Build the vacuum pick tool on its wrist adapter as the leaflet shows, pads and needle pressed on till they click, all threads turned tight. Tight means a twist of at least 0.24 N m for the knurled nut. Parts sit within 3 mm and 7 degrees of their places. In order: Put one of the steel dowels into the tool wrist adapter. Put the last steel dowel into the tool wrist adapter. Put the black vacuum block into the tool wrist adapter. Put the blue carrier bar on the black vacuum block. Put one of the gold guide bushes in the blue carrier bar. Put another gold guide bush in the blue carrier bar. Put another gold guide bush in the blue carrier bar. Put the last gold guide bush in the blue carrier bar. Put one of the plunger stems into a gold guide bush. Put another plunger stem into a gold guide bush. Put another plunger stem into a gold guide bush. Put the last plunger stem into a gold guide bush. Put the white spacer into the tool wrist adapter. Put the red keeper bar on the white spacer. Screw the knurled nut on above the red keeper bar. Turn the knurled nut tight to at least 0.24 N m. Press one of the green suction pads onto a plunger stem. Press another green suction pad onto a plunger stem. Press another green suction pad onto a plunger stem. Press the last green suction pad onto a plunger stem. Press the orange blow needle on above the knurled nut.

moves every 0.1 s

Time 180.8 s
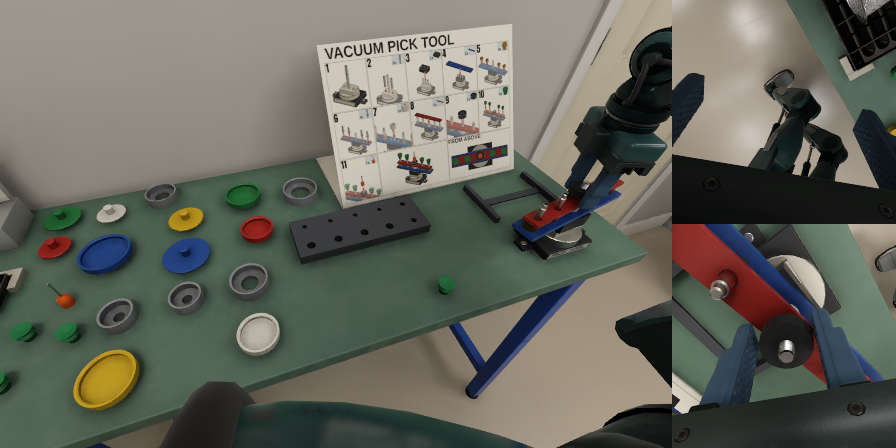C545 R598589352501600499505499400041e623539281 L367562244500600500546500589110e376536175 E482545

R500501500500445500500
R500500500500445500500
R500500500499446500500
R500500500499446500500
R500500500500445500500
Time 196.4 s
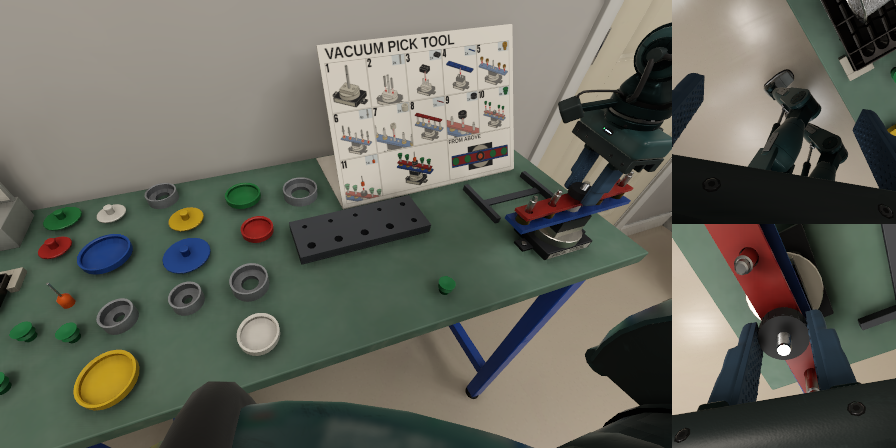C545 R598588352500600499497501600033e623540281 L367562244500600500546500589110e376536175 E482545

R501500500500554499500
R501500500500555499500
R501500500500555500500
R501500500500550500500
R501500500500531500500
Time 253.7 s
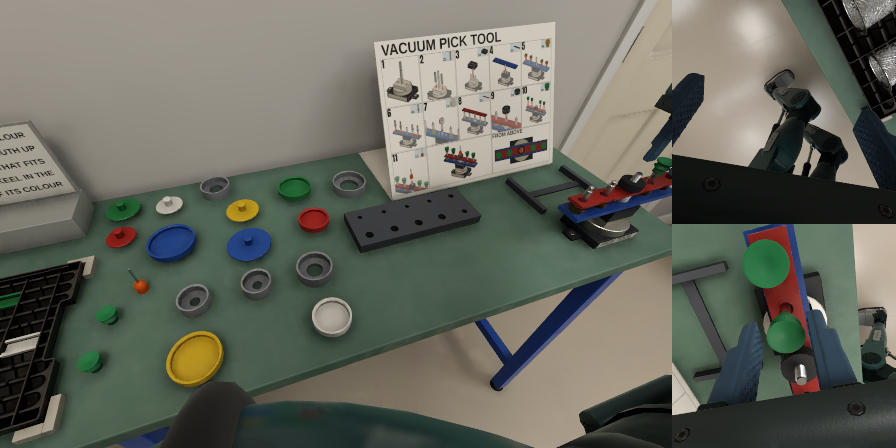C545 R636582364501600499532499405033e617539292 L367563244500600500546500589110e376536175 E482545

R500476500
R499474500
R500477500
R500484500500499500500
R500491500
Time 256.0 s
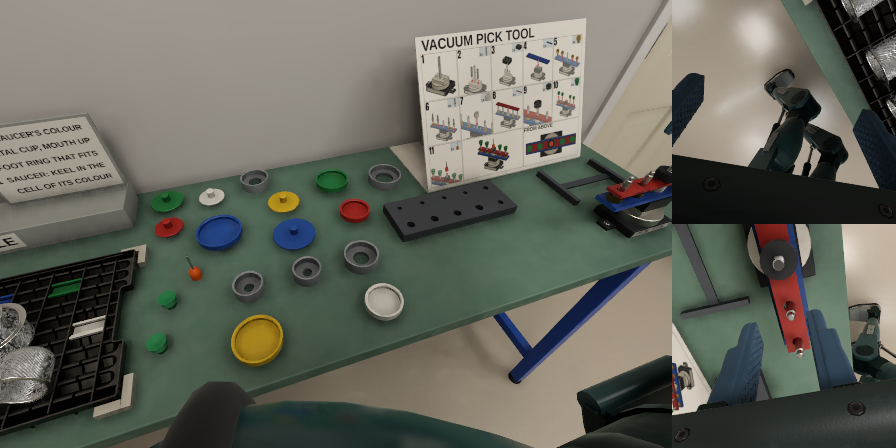C545 R636569364501600498532498405033e614536296 L367562244500600500546500589110e376536175 E482545

E470500
E453500
E452500
hold
hold
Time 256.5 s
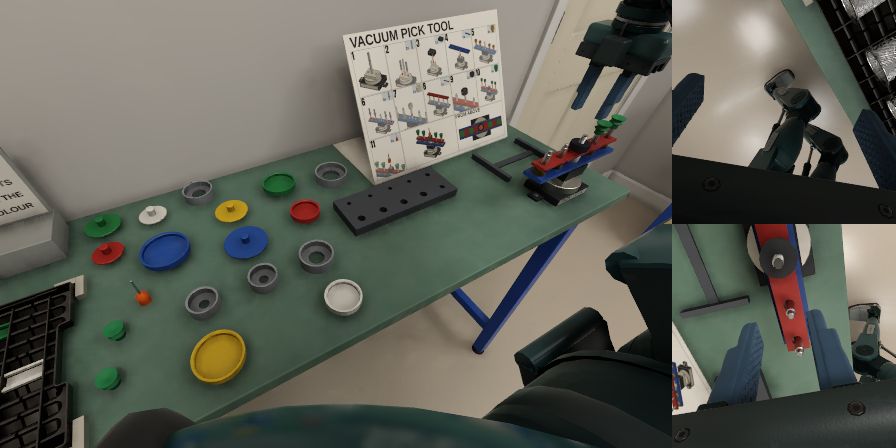C545 R610568386501600498549498413033e600536315 L366563221500600500529500596110e387536154 E472545

hold
hold
hold
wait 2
R496497498500500500507
R491494496
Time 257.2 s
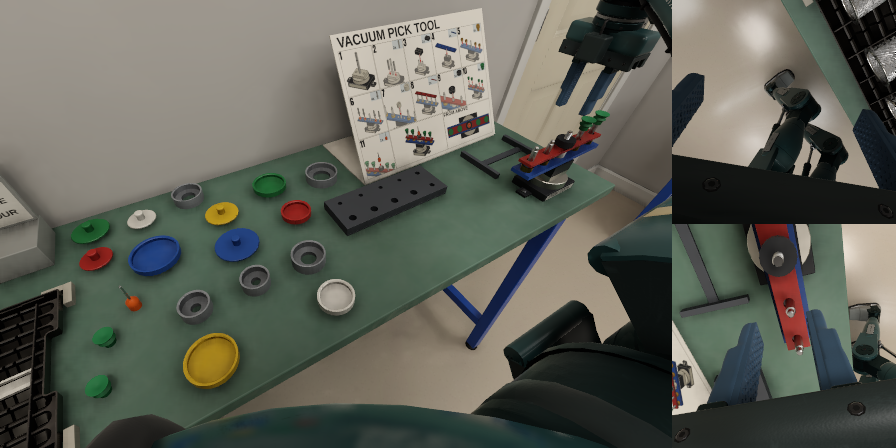C545 R604568389501600498551498414033e598536318 L367563216500600500526500597110e390536151 E470545

R480495491
R468500485
R459504481
R454507478
R452508477
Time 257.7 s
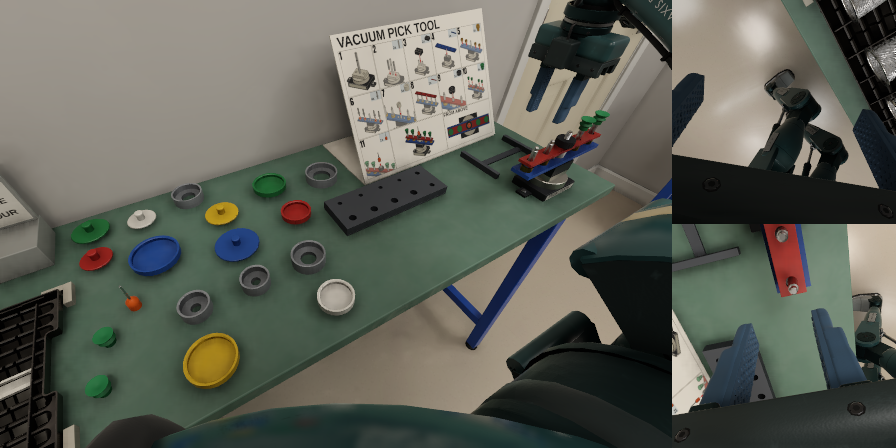C545 R586568381502600499552498414040e604538313 L367563216500600500526500597110e390536151 E470545

R452509477
R452509478500500501500
R452508478
R452508478
R451508478
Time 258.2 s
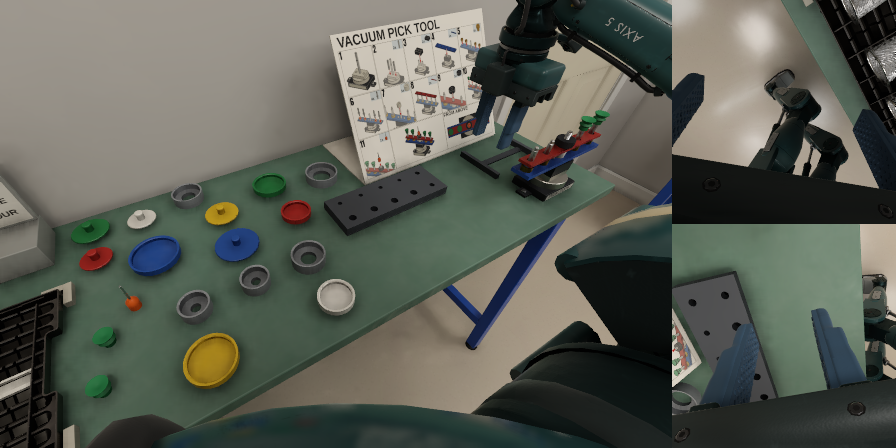C545 R560573369502600500551499414040e604539312 L367563216500600500526500597110e390536151 E470545

R451509478
R452509478
R452508478e485501516
R452508478e481503517
R453508478e477506519
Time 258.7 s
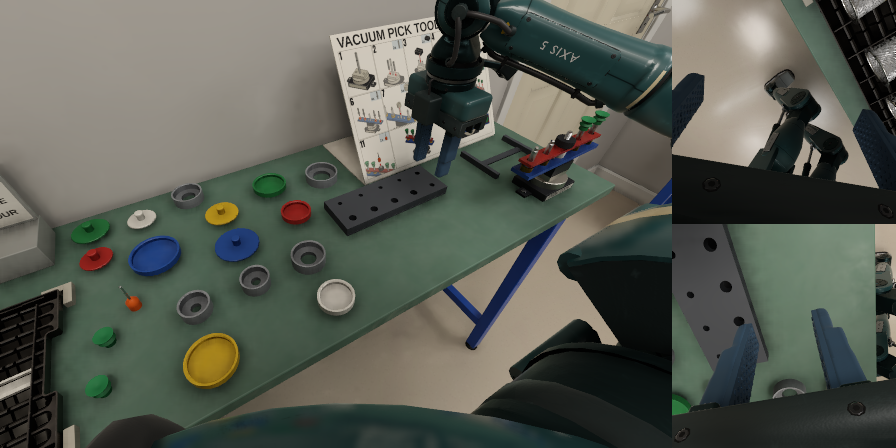C545 R536577358501600500551499414040e596541320 L367563216500600500526500597110e390536151 E470545

R453509478e474505520
R452508478
R452508478
R453508478
R453508478
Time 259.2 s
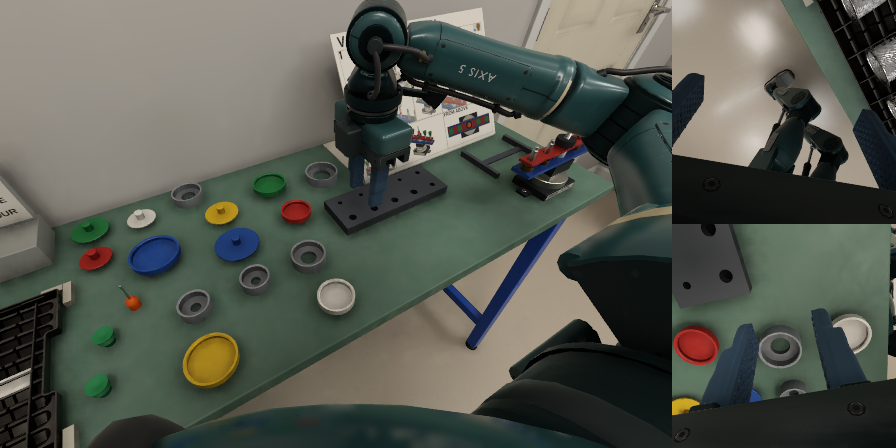C545 R509581345501600499551499414040e579544331 L367562216500600500526500597110e390536151 E470545

R452508478
R452509478
R452509478e455496511
R453508478e454494508
R453507478e455498505
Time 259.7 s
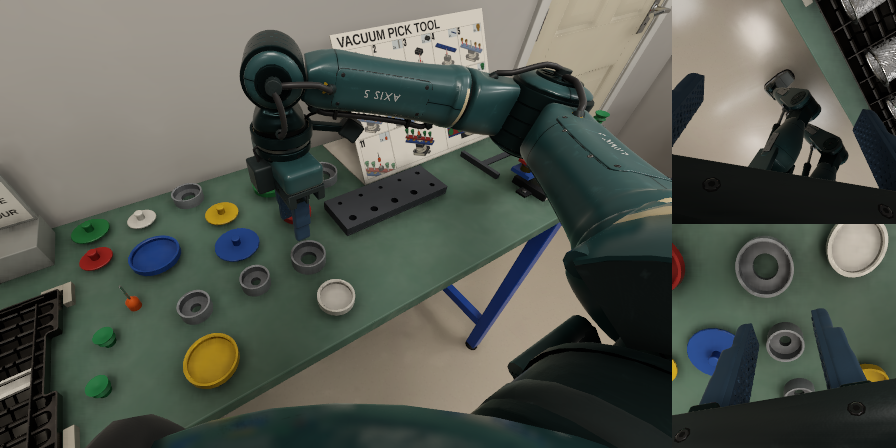C545 R483586333502600500551499414040e554545338 L367562216500600500526500597110e390536151 E470545

R452508478
R452508478
R453508478
R453508478
R453508478
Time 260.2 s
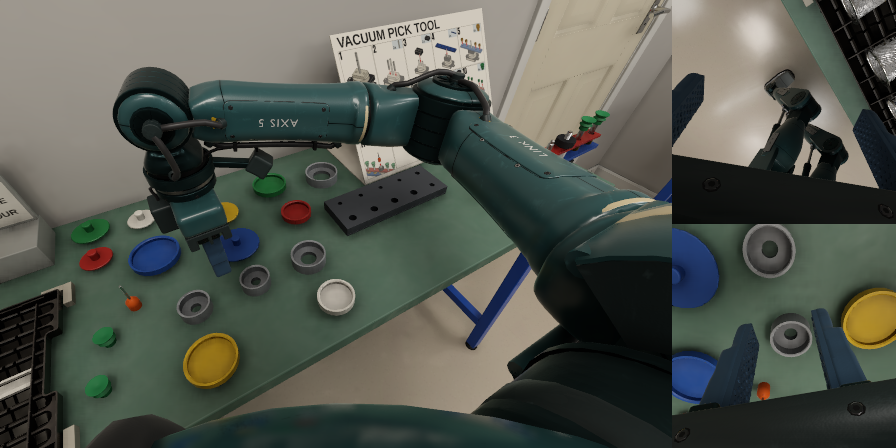C545 R454591320501600500551499414040e527546336 L367563216500600500526500597110e390536151 E470545

R452508478
R452508478
R452508478
R454509479
R458511481
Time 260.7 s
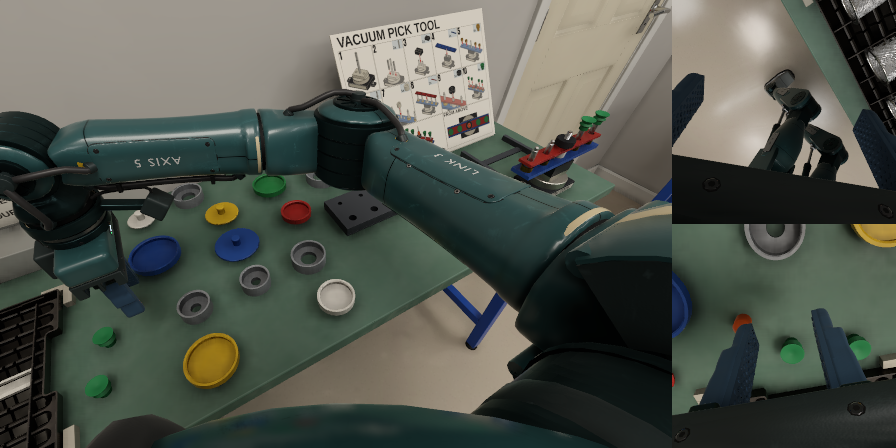C545 R428596307502600500551499414040e501547324 L367563216500600500526500597110e390536151 E470545

R465512484
R478512490
R489511496
R497507500
hold
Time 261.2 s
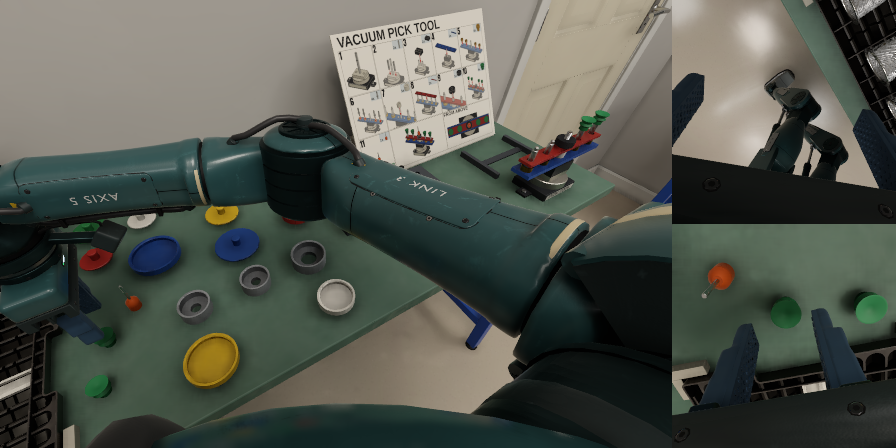C545 R418601302501600500552500414040e491548316 L367563216500600500526500597110e390536151 E470545

R500500500
hold
hold
hold
R499506500499500500500
R498513499
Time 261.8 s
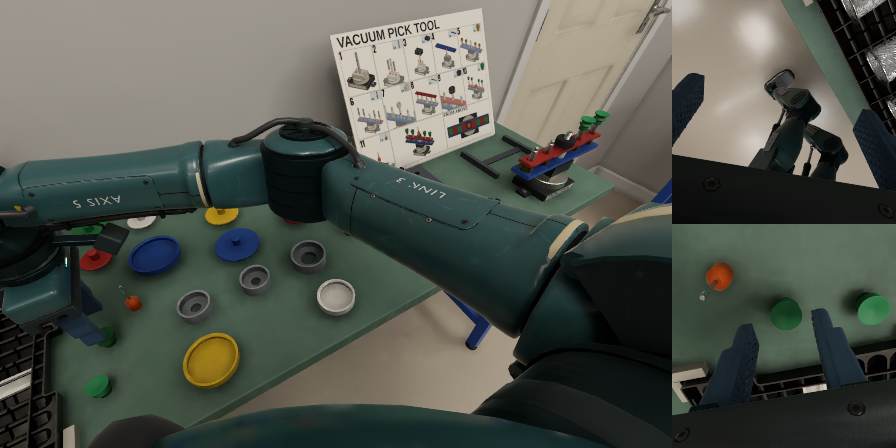C545 R417602302501600500552499414040e491549316 L367563216500600500526500597110e390536151 E470545

R498521498
R499526499500501500500
R500521500
R501514500
R500506500
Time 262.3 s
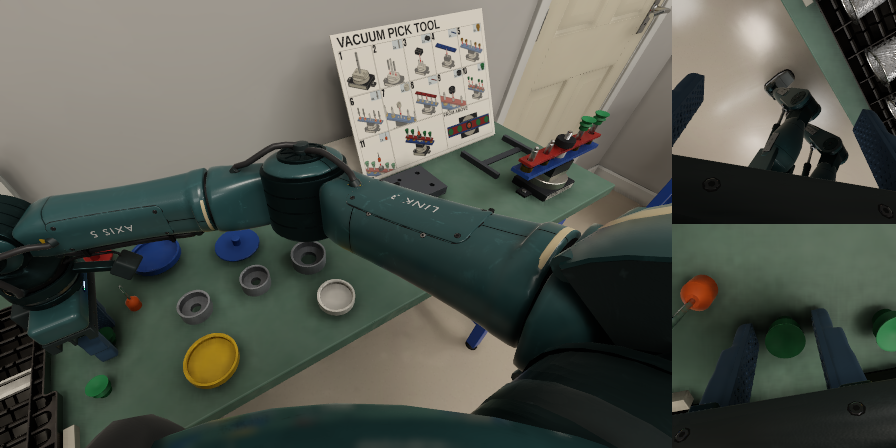C545 R417613302501600499551499414040e491554314 L367563216500600500526500597110e390536151 E470545

hold
hold
R500500499500500500460
hold
hold
R500499500
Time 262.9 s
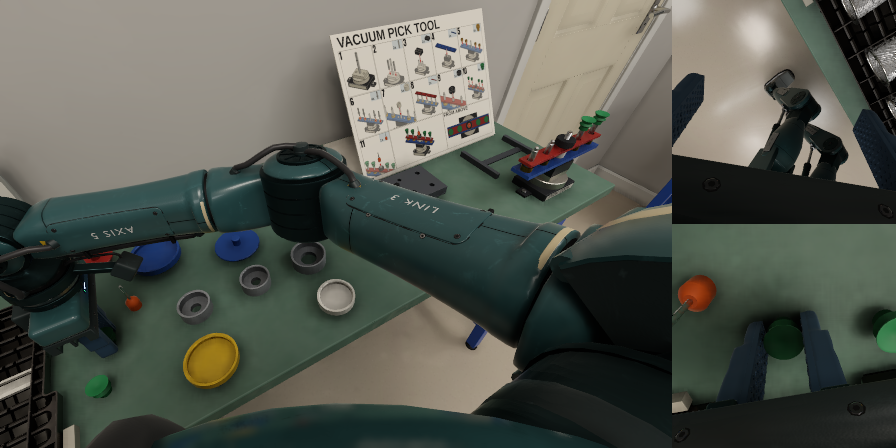C545 R417613302501600500551499414025e491554314 L367563216500600500526500597110e390536151 E470545

R500495500
R502489500
R509480504
R518474509
R531477515
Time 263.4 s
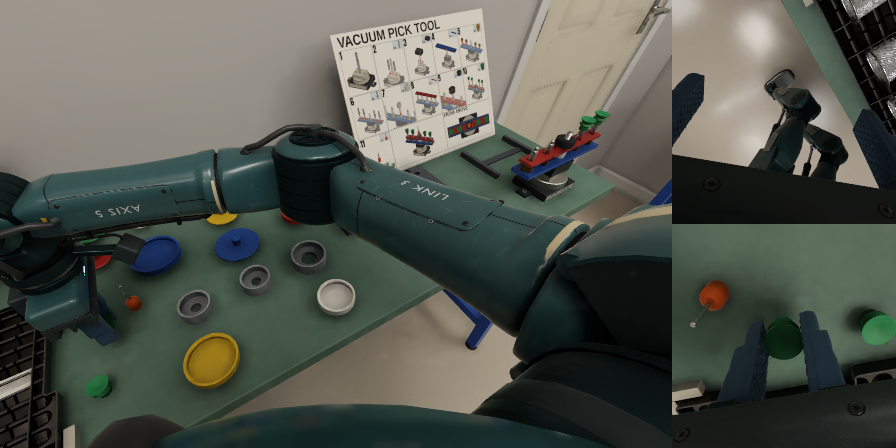C545 R420607303500600500551500414024e495551319 L367563216500600500526500597110e390536151 E470545

R541483519
R547487522e543500528
R548491522
R549493522
R549493522
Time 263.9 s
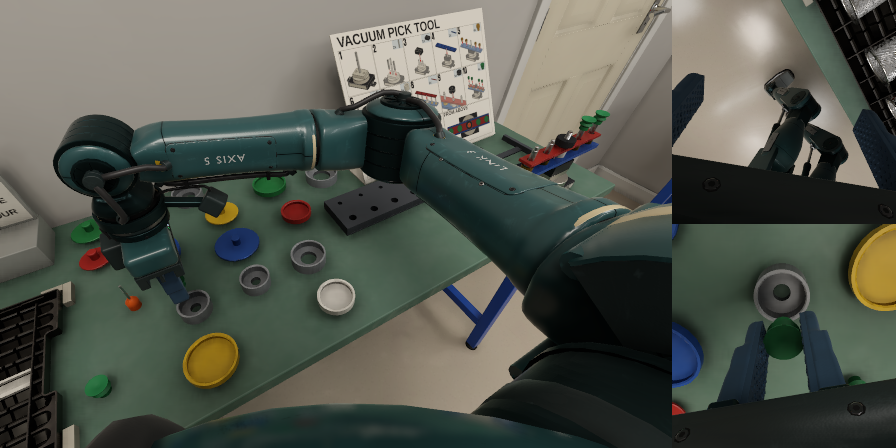C545 R443599313500600499551500414024e519549333 L367562216500600500526500597110e390536151 E470545

R549492523500499499500
R548492523
R548493523
R549493522
R549493522
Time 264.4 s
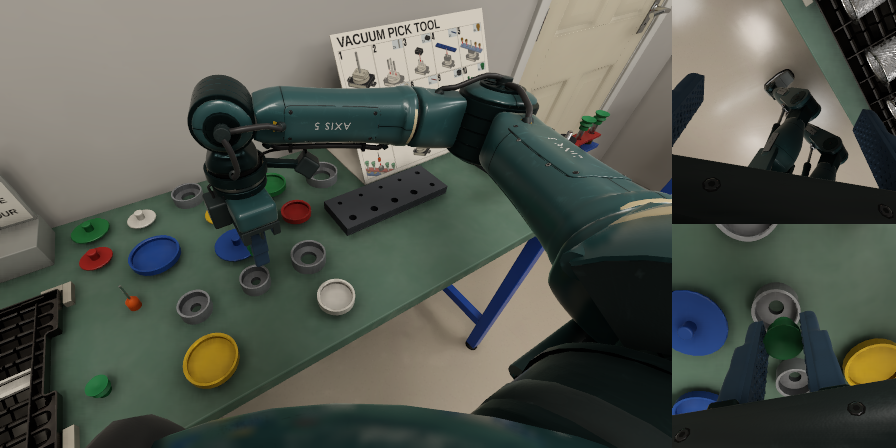C545 R472594327500600499551499414024e546547338 L367562216500600500526500597110e390536151 E470545

R548492522
R548492522
R548492522
R548493523
R548493523
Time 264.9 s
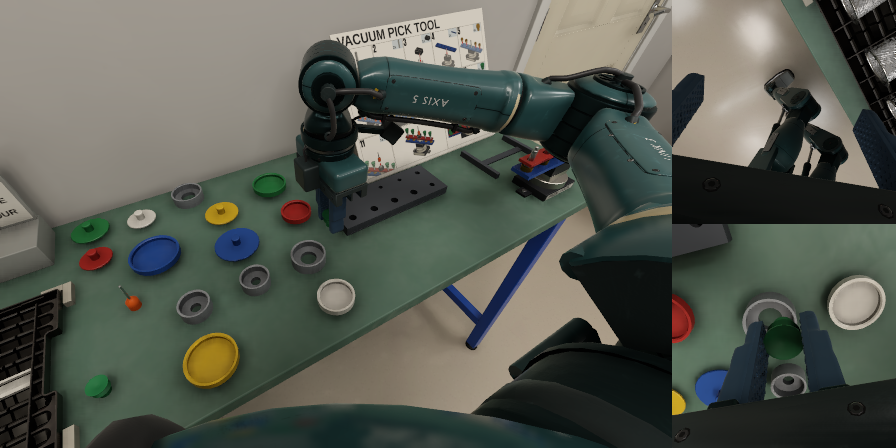C545 R499590340501600499551499414024e573545334 L367562216500600500526500597110e390536151 E470545

R548492522
R548492522
R548492522
R548492522
R548492523501500500500
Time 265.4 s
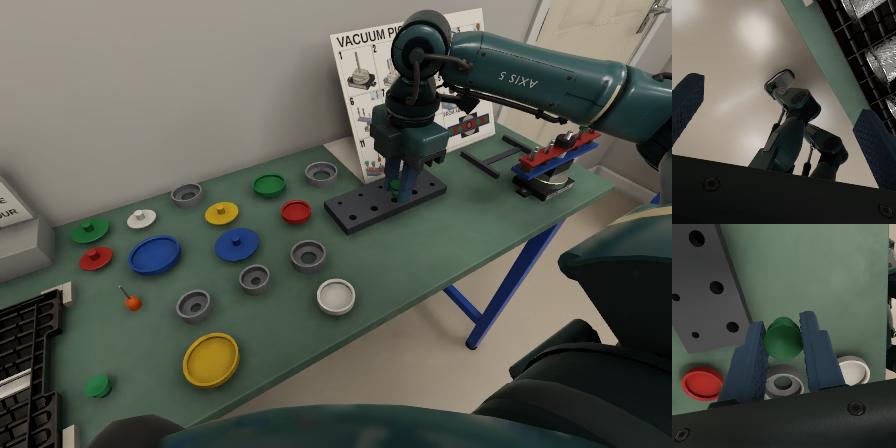C545 R525585352501600499551498414024e593541322 L367562216500600500526500597110e390536151 E470545

R548492522
R548492522
R547492523
R547493522
R548492522
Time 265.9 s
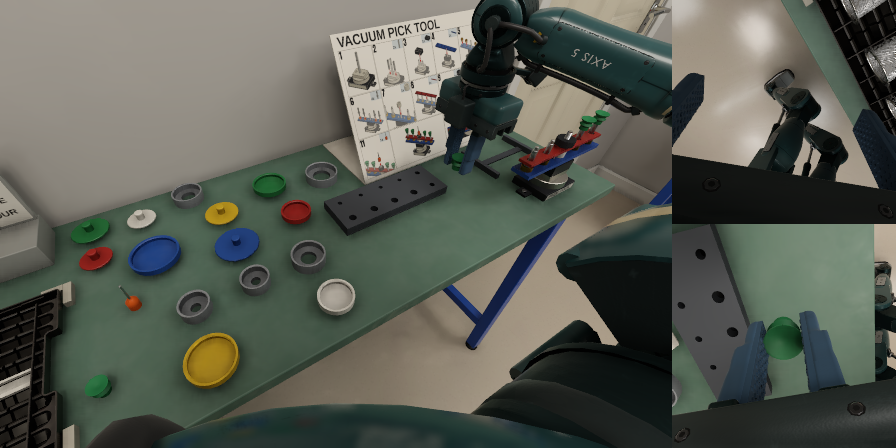C545 R549581363500600499552499414024e604539312 L367562216500600500526500597110e390536151 E470545

R549492522
R548492523
R548492523
R548492522
R548493522
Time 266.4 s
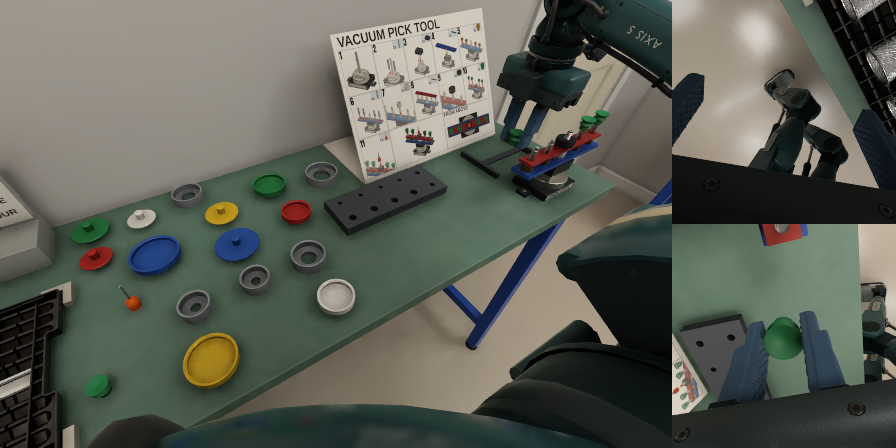C545 R576577375500600499551499414024e607538309 L367562216500600500526500597110e390536151 E470545

R547493522
R543496520e493497509
R536500518e492496510 Le502496499
R524505513
R511508507
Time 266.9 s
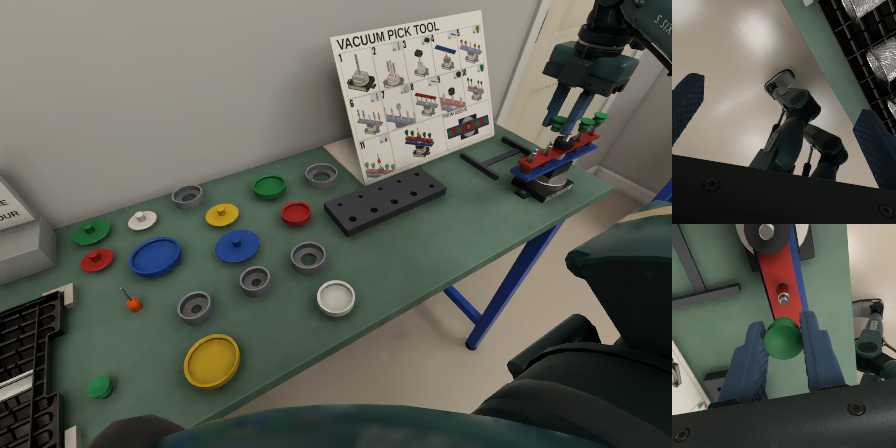C545 R600577386500600499551499414024e603538313 L367563216500600500526500597110e390536150 E470545

R503506502
R500502501
hold
hold
R500500500
hold
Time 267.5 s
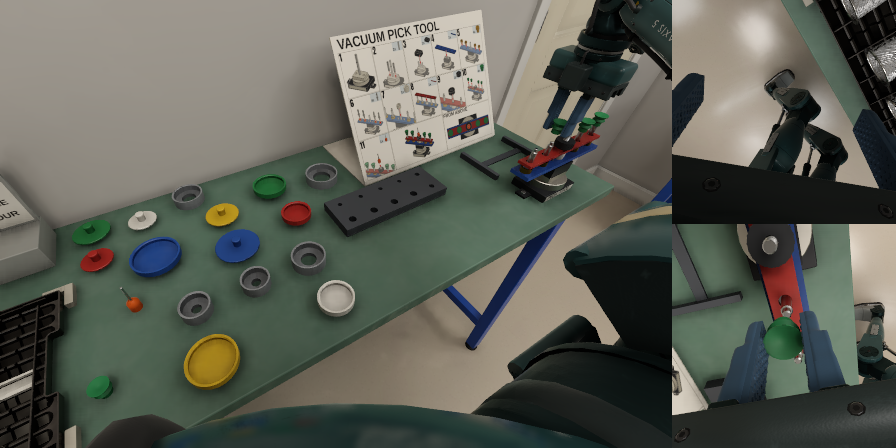C545 R601578387501600499551499414024e603538314 L367563216500600500526500597110e390536150 E470545

R500501499
R500503499
R500505499
R500506499499501500500
R500505499
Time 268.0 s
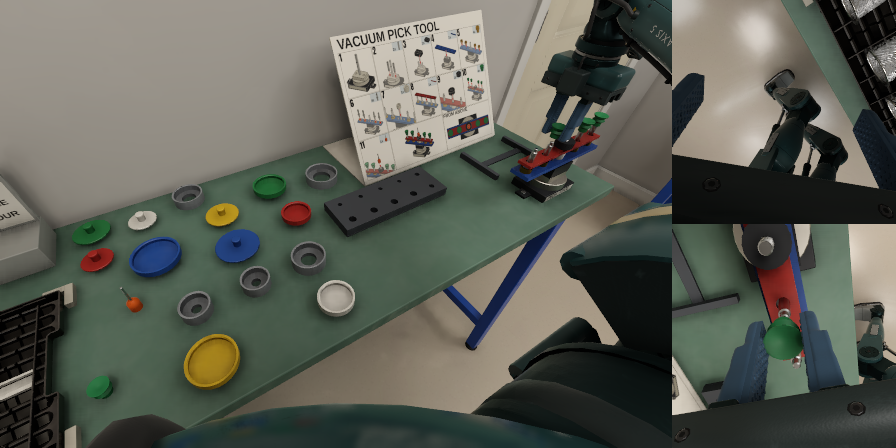C545 R601580386501600499551498414024e603539313 L367563216500600500526500597110e390536151 E470545

R500505500500500500500
R501506500
R501506500
R500505500
R499505500
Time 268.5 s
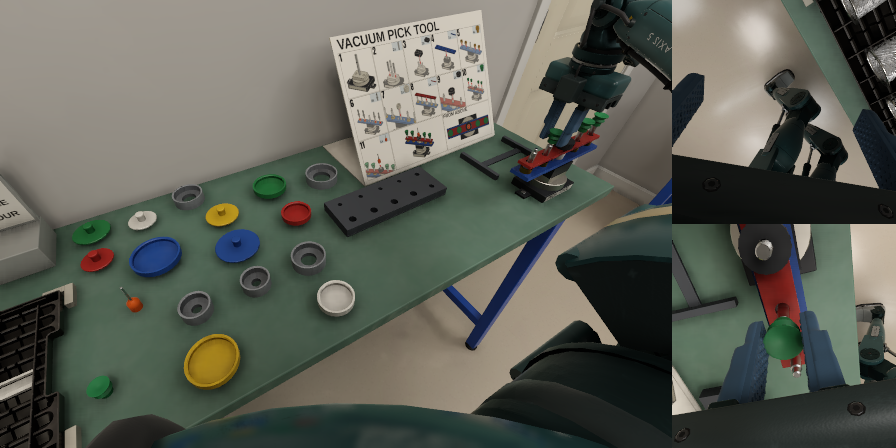C545 R601583386501600499551498414024e604539313 L367563216500600500526500597110e390536151 E470545

R500506500
R500507501
R500508501
R499508501
R499509501
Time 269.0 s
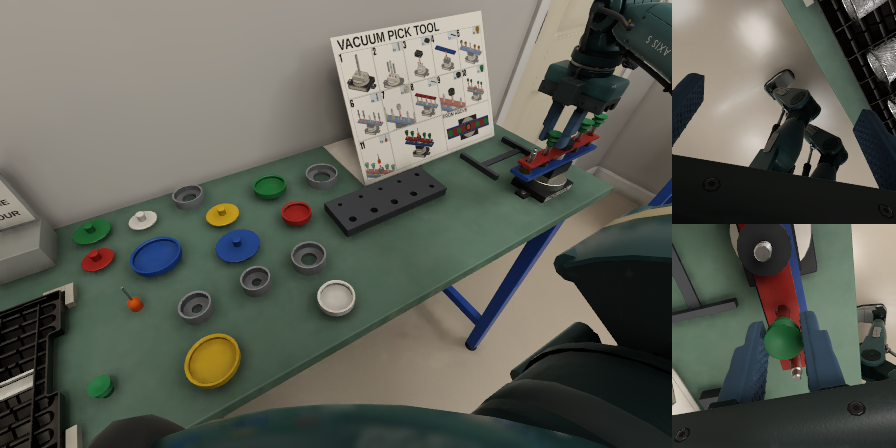C545 R601584387501600499551499414024e604539313 L367564216500600500526500597110e390536151 E470545

R499510501
R500510501
R500510501
R500512501
R501502502500500500500
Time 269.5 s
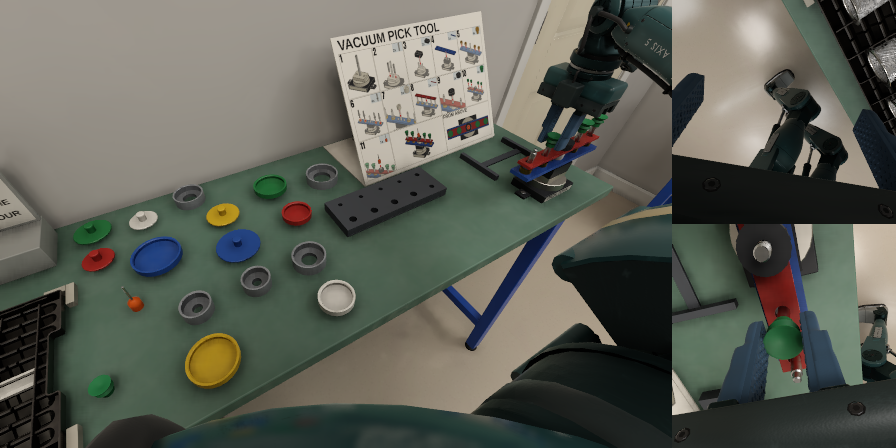C545 R601585387501600499551499414024e604539313 L367564216500600500526500597110e390536151 E470545

R500502501
hold
hold
R500502500
hold
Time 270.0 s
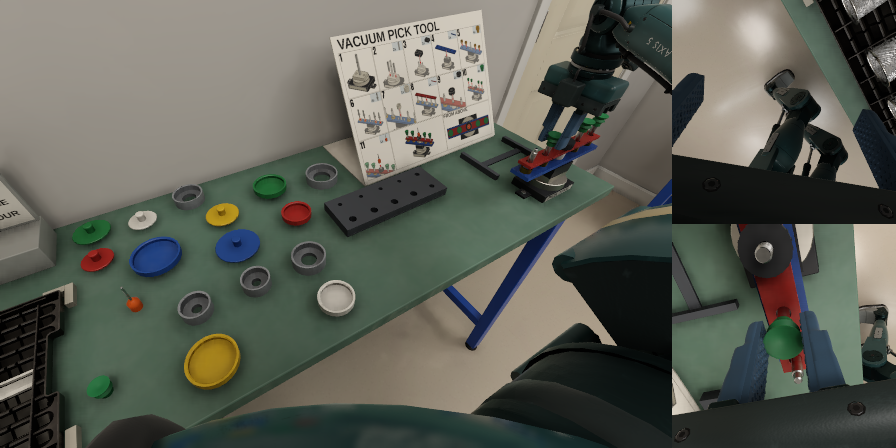C545 R601584387501600500551499414024e604539312 L367563216500600500526500597110e390536151 E470545

hold
R500500500
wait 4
R500500500500500500516
hold
hold
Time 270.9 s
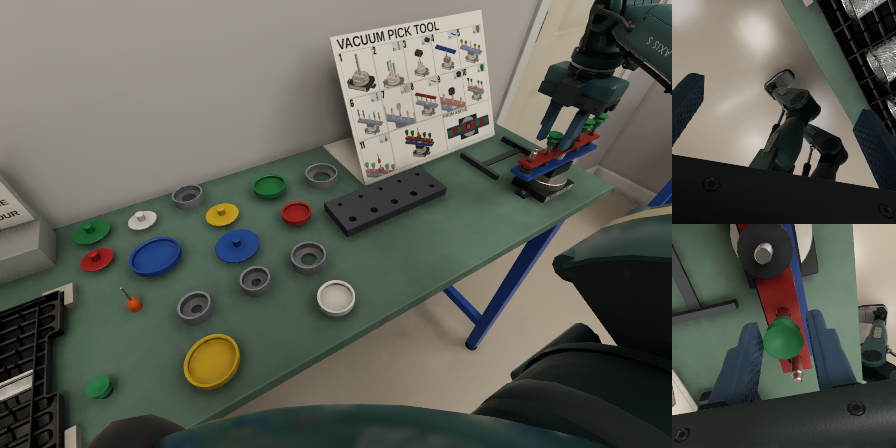C545 R601584386501600499551499414038e604539312 L367563216500600500526500597110e390536150 E470545

hold
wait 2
R500499500
R499497500
R499492500499500500500
R499486500
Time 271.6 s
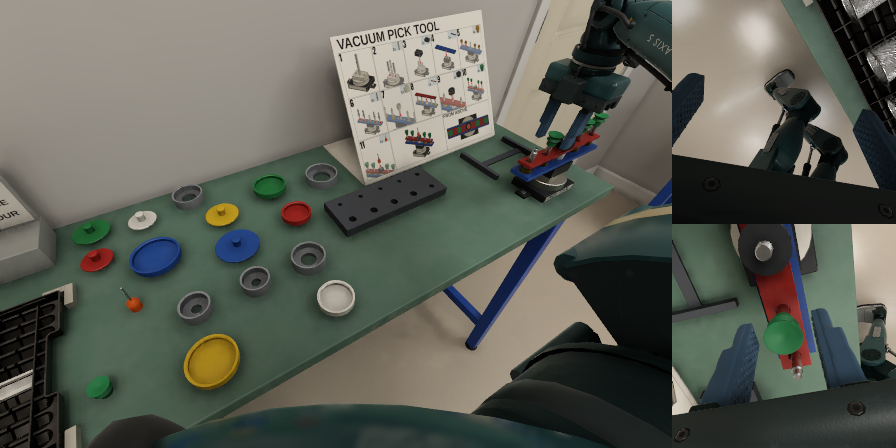C545 R601583386501600499551499414040e604539313 L367563216500600500526500597110e390536150 E470545

R494484496
R481486489
R468492481501500500500
R459500477
R455505475
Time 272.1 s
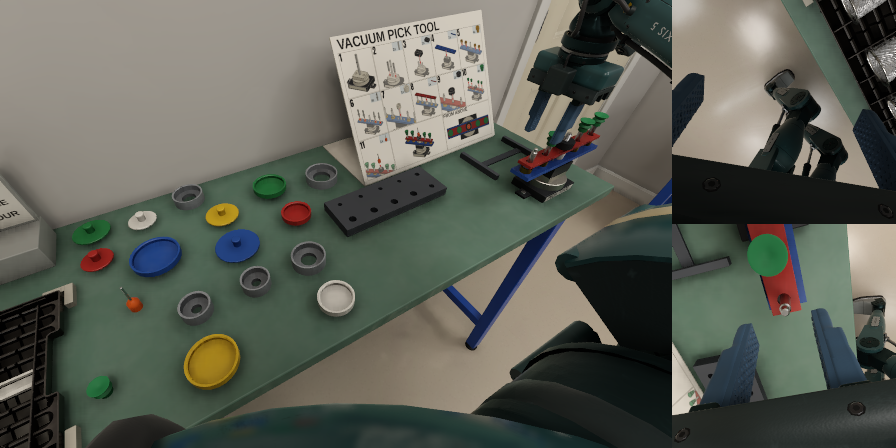C545 R588577379501600500551499414040e607538308 L367563216500600500526500597110e390536151 E470545

R454507474
R454506473
R453506473
R454506474
R454507474
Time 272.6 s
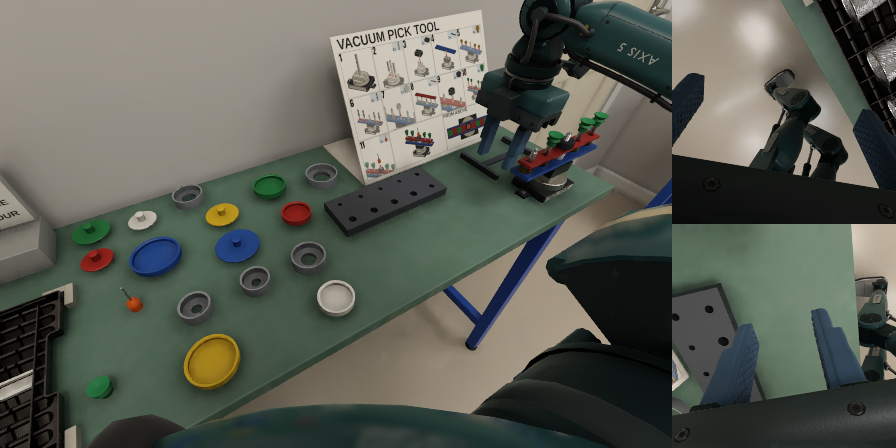C545 R563580365501600500551499414040e609538306 L367563216500600500526500597110e390536151 E470545

R454507474
R454507474
R454506474
R454506474
R454506475e481504521
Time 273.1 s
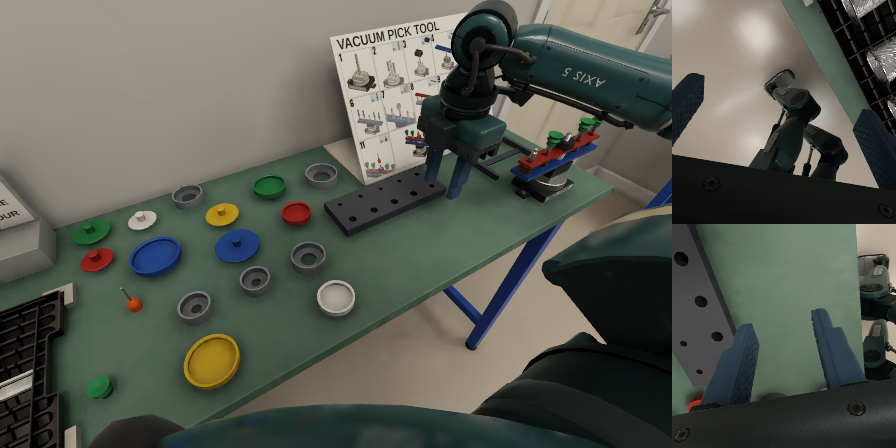C545 R538584350501600500551500414040e602541314 L367563216500600500526500597110e390536151 E470545

R454506475
R454506474
R455507474
R455506474
R455506474499500500500
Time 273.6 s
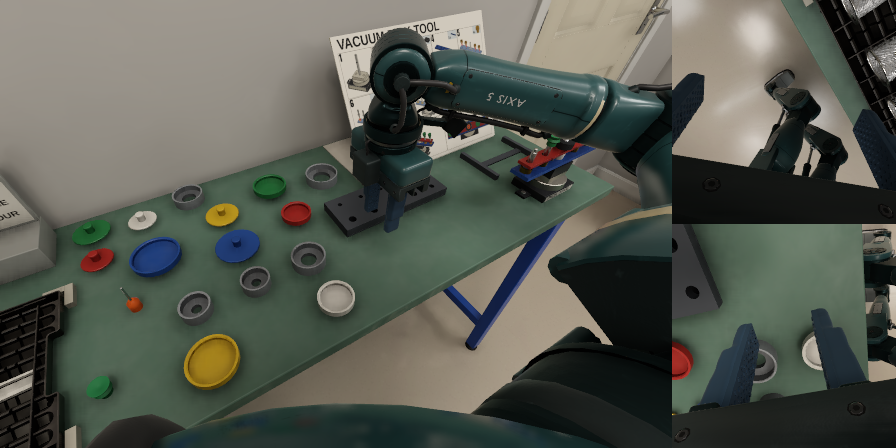C545 R513587336501600500551500414040e586545327 L367563216500600500526500597110e390536150 E470545

R454506474e456506522
R454506475e455504519
R455505475
R455506474
R454506474
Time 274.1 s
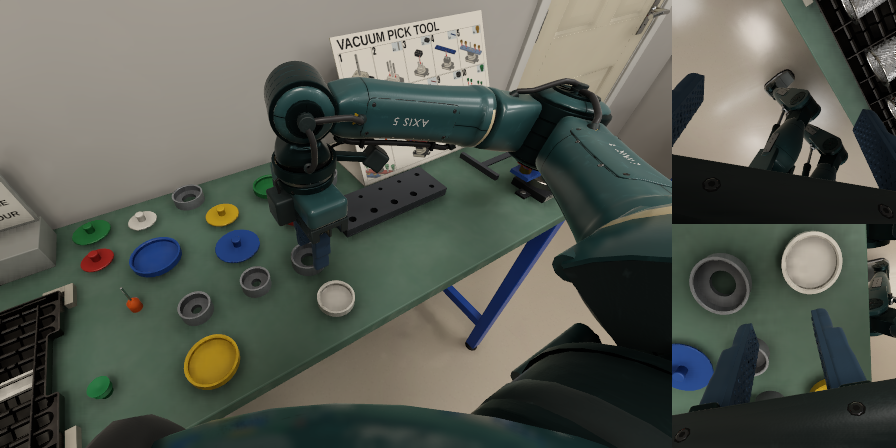C545 R487591322501600500551499414040e560549337 L367563216500600500526500597110e390536150 E470545

R454506474
R455505474499500501500
R455505475
R455506475
R454506474
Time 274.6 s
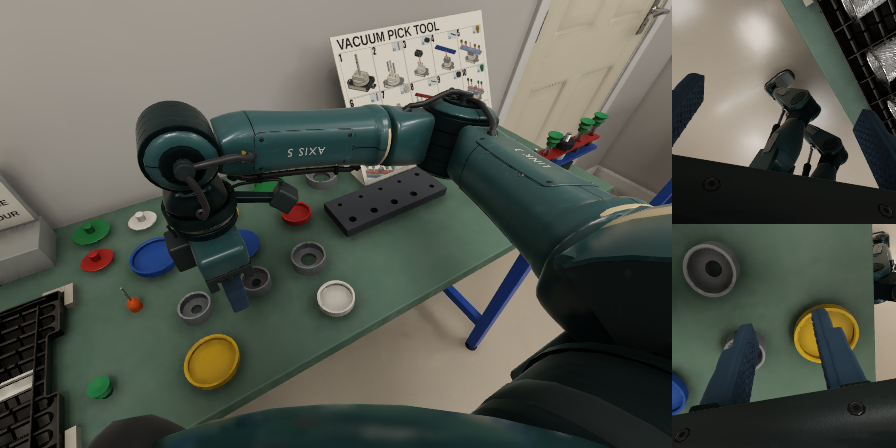C545 R465593309501600499551498414040e531551336 L367563216500600500526500597110e390536150 E470545

R454506474
R455506474
R455506474
R454505474
R457506476
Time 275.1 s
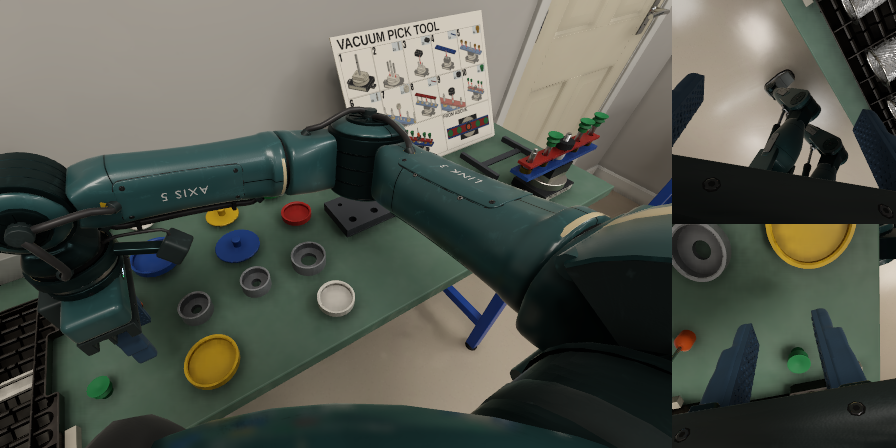C545 R437597293501600499551499414040e504552326 L367563216500600500526500597110e390536150 E470545

R462507479
R470508483
R482509490
R492508496
R497503499
